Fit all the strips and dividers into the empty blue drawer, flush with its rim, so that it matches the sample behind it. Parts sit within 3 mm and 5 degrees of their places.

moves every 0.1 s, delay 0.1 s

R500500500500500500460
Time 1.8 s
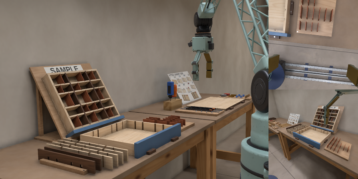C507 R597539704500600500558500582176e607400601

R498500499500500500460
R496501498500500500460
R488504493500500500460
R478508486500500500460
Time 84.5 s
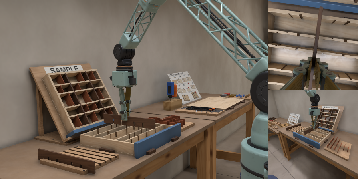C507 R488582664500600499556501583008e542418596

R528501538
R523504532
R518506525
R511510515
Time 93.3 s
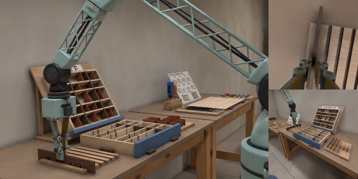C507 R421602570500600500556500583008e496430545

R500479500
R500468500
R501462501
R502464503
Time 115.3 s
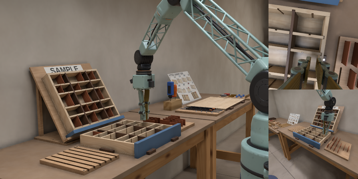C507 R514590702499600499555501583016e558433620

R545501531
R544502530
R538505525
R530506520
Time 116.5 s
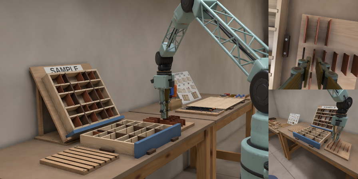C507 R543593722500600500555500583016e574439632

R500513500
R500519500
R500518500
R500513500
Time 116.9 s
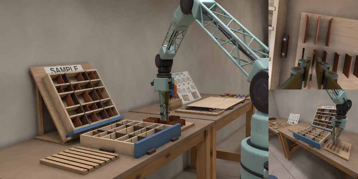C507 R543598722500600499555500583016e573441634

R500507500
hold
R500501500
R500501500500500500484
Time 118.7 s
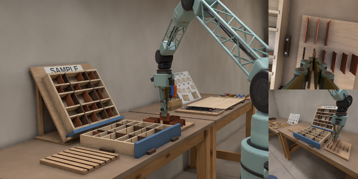C507 R543589722500600500555500583003e574437631

R480488492
R468497486
R457499482
R451500479
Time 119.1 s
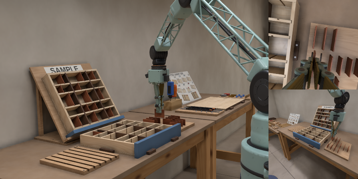C507 R533584717500600500556500583003e570434627

R450500478
R449500478
R449500479
R450500479
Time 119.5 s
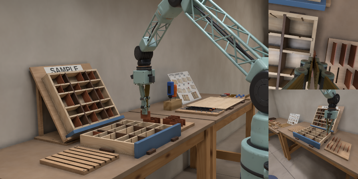C507 R511584707501600500556499583003e557434621

R450500478
R450501477
R450501478500499502500
R454500480
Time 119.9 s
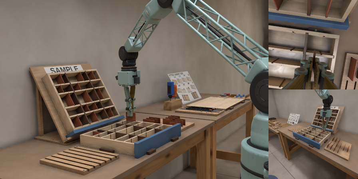C507 R489584697501600500555499583003e545435616

R459499482
R468501486
R477503491
R488504495
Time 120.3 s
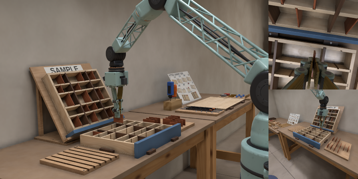C507 R473584690501600500555499584003e535438611

R494505497
R498506499
R499506500
R500506500
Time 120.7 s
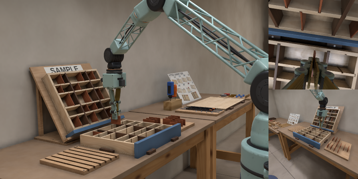C507 R471587689500600500555500584003e533439611

R500505500
R500506500
R501505500
R500503500
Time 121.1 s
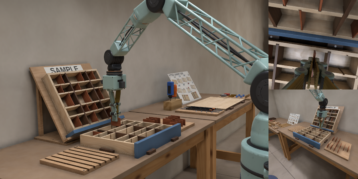C507 R471589689500600500555500584003e533441611

hold
R500500500
hold
hold
R500504500
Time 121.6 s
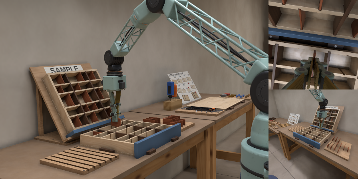C507 R471590689500600500555500584003e533441612

R500509500
R500517500
R500522500
R500522500
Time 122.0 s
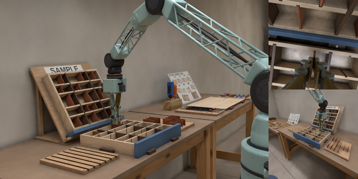C507 R471595689500600500555500584003e532443613

R500518500
R500509500
R500505500
hold
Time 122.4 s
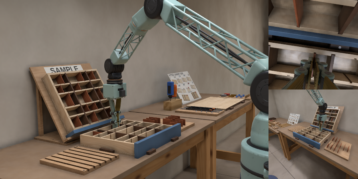C507 R471601689500600500555500584003e531447615

hold
R500503500500500500510
hold
hold
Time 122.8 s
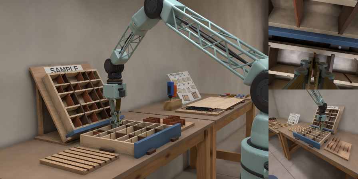C507 R471601689500600500555500584003e530447615

hold
hold
hold
R500497500
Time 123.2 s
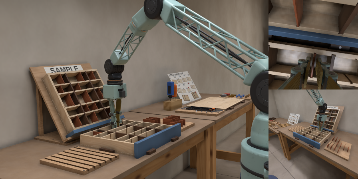C507 R471602689500600500555500584016e530447615

R500493500
R500485500
R500476500
R503474502
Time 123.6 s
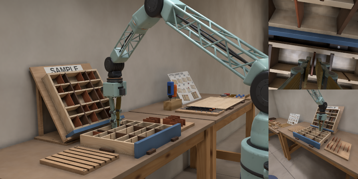C507 R471597689500600500555500584016e531445614

R508480504
R518492509
R529497515
R539499520
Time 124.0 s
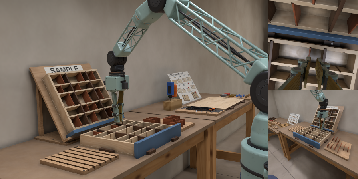C507 R476590692500600500555500584016e535440613

R545500523
R548500524
R548500524
R547500523
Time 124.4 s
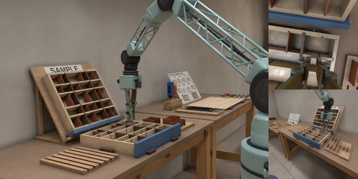C507 R495590702499600500555501584016e546439619

R547501524
R548501524
R548500524
R548500523
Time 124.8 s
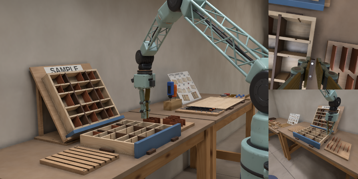C507 R516590713499600499555501584016e557438625

R547500523
R546501524
R545502523
R539505520
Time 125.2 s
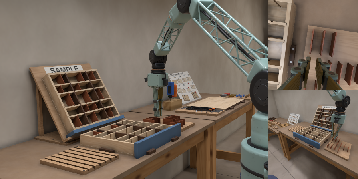C507 R536590723499600499555501584016e569439631

R531506515
R520505510
R511503506
R504501503
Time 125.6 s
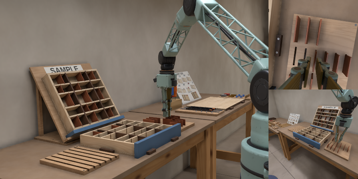C507 R548592729499600499555501584016e577442636

hold
hold
hold
R500507499500501499500
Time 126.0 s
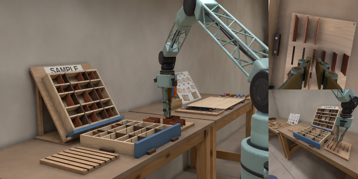C507 R548593730500600500555500584016e577443636

R500513499
R500519500500500500500
R500519500
R500514500
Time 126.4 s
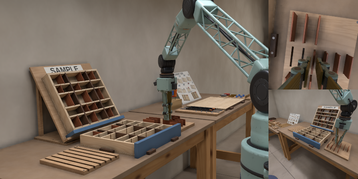C507 R548599730500600499555500583016e576445638

R500507500
R500501500
hold
hold
R500500500500500500484
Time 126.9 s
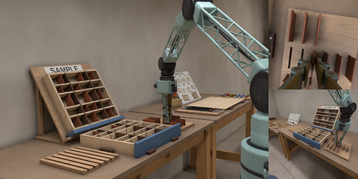C507 R548601730500600500555500583016e576447639

hold
hold
hold
hold
hold
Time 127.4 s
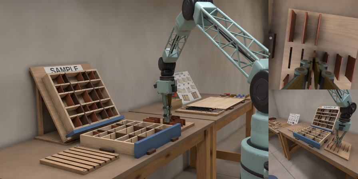C507 R548601730500600500555500583004e576447639

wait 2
R500497500
R500492500
R500481500
R500472500
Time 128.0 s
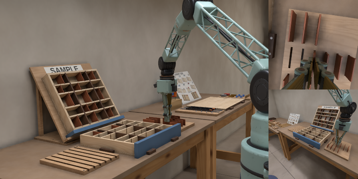C507 R548600730500600500555500583003e576446638

R499466500
R497468499
R489479497
R480489494
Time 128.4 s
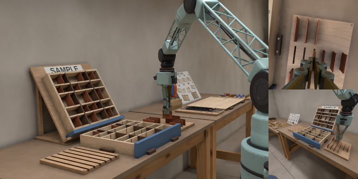C507 R547587729500600501555500583003e577439634

R467498491
R457499488
R450500486
R449501486
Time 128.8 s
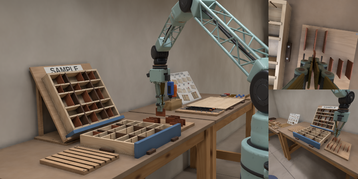C507 R535584726500600500555500583003e570439631

R448500486
R449500486
R449500486
R450500486
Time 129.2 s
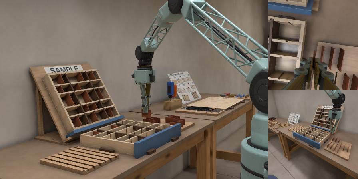C507 R512584719501600500555499583003e557441627

R453501487
R458500488
R468502491
R477502493
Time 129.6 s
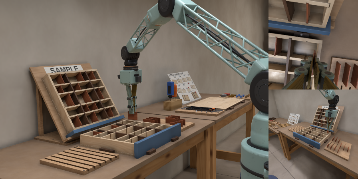C507 R492584713501600500555499583003e546445623

R487504497
R494505499
R498506500
R500506499
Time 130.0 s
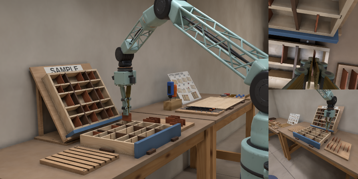C507 R486585711501600500555500583003e542447623

R500506500
R500506500
R500506500
R500505500
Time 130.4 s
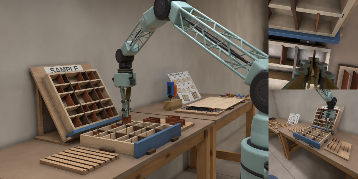C507 R485588711500600500555500583003e542448623

hold
hold
hold
R500504500
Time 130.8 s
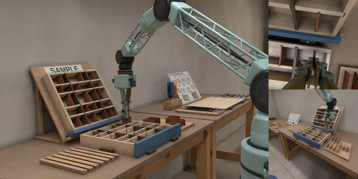C507 R486589711500600500555500583003e541449624

R500509500
R500515500
R500519500
R500519500
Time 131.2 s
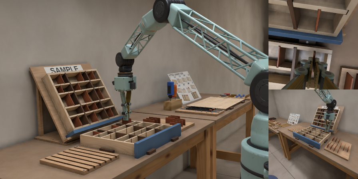C507 R485594711500600500555500583003e541451625

R500516500
R500508500
R500504500
hold
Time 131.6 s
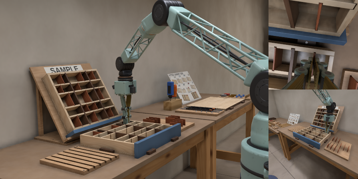C507 R485599711500600500555500583003e540454626

hold
R500503500500500500510
hold
hold
hold
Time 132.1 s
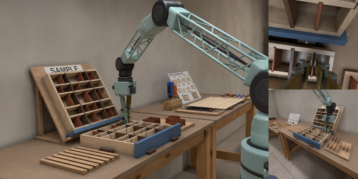C507 R485600711501600499555500583016e540454626

R500497499
R500494500
R500487500
R500479500
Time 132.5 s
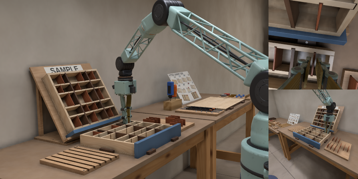C507 R485598711500600500555500583016e540454626

R504478499
R510484499
R521492498
R535497496
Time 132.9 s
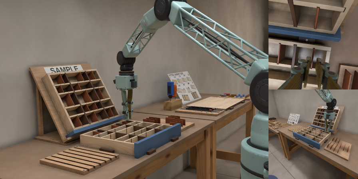C507 R488591711500600500555500583016e542448624

R547500494
R554500493
R556499493
R557499493
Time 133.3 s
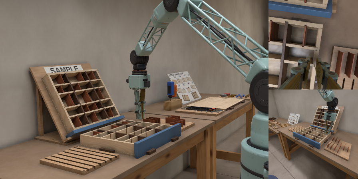C507 R509590708499600500555500583016e553439623

R556499493
R557499493
R556500494
R554503493
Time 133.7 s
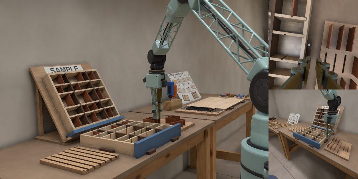C507 R533590706499600500555500583016e567430622

R547504494
R537505496
R525506497
R513504498
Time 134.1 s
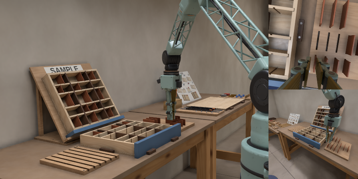C507 R552592704499600500555501583016e578425623

R505502500
R501500501
hold
hold
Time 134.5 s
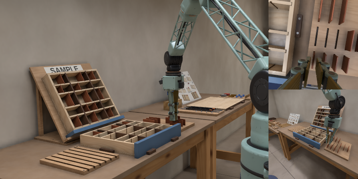C507 R554593704500600500555500583016e580426624

hold
R500507500
R500513499
R500519500
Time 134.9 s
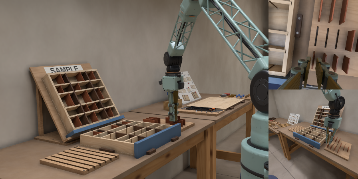C507 R554594704500600500555500583016e579426624

R500518500
R500513500
R500507500
hold
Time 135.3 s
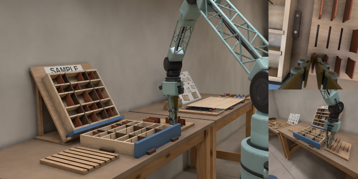C507 R554601704500600499555500583016e578430627

R500501500
hold
R500500500500500500484
hold
hold
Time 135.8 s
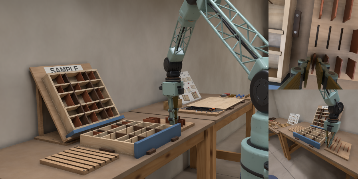C507 R554601704500600500555500583016e578430627

hold
hold
hold
hold
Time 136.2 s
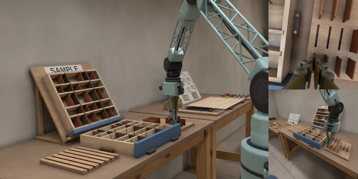C507 R554601704500600499555500583003e578431627

hold
R500497500
R500492500
R500481500
R500472500
R500467499
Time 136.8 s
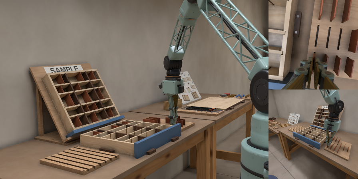C507 R554598704500600500555500583003e579428626

R497469498
R490478494
R481489488
R469497482
